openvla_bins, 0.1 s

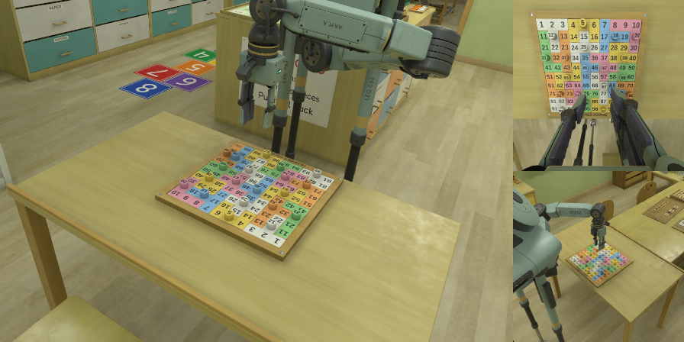R 1 -123 931, -8 82 56, -85 -35 39, 40. Base. Camera 603, 8 -82 -56

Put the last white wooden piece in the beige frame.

128 125 125 128 128 128 85 128 128 128
